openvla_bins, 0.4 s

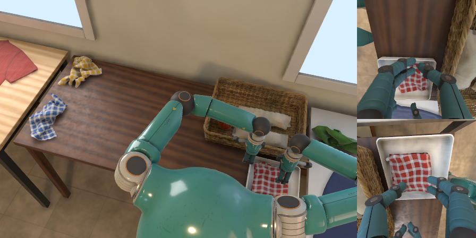R 426 226 1281, -2 59 81, -27 78 -57, 42, tips 0 -30 145, 12 30 146, -12 29 146. L 298 164 1318, -1 58 81, 29 -77 56, 2, tips 0 10 145, 12 -9 147, -12 -9 146. Base. Camera 2050, 2 -58 -81

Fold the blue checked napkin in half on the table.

128 128 128 128 128 128 85 128 128 128 128 128 128 128 128 128 128 128 128 128 128 128 5 128 128 128 128 128 128 128 128 128 129 161 128
